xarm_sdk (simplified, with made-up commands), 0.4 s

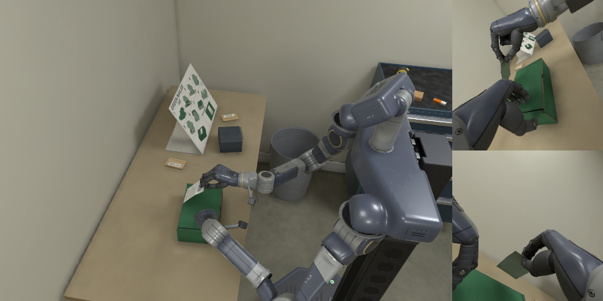R 576 -74 195, 81 6 -58, 58 5 82, 0, tips 15 41 124, 23 52 125, 7 51 125, -10 42 56, -22 42 51. L 529 49 99, 8 -19 -98, -41 89 -21, 42, tips 15 -18 124, 21 -75 125, 4 -75 125, -13 -76 121, -28 -78 109. Base. Camera 360 845 1241, 11 -73 -68, -99 -16 2
right.set_servo_cartesian([576.3, -73.7, 195.2, 125.3, 0.3, 94.4])
right.set_gripper_position(0)
right.move_thumb(15.4, 40.7, 123.6)
right.move_index(23.2, 51.9, 124.7)
right.move_middle(7.3, 50.9, 124.7)
right.move_ring(-9.9, 42.4, 56.0)
right.move_little(-21.8, 41.7, 50.6)
left.set_servo_cartesian([528.6, 49.3, 99.2, -168.2, -0.1, -155.2])
left.set_gripper_position(370)
left.move_thumb(15.3, -18.4, 124.1)
left.move_index(20.9, -75.1, 125.4)
left.move_middle(4.2, -75.2, 125.4)
left.move_ring(-12.7, -76.2, 121.3)
left.move_little(-27.7, -78.1, 109.1)
base.move(0.0, 0.0, 0.0)

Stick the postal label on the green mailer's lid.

right.set_servo_cartesian([578.0, -75.5, 196.8, 124.9, 0.0, 94.7])
right.move_thumb(17.0, 53.5, 118.9)
right.move_index(21.9, 46.5, 122.7)
right.move_middle(5.7, 43.2, 120.6)
right.move_ring(-10.1, 42.6, 56.0)
right.move_little(-21.4, 41.7, 50.5)
left.set_servo_cartesian([528.8, 49.3, 99.0, -168.1, -0.1, -155.7])
left.set_gripper_position(371)
left.move_thumb(15.5, -18.0, 124.2)
left.move_index(20.8, -74.4, 125.6)
left.move_middle(4.2, -74.5, 124.9)
left.move_ring(-12.7, -76.3, 121.2)
left.move_little(-27.6, -78.0, 109.1)
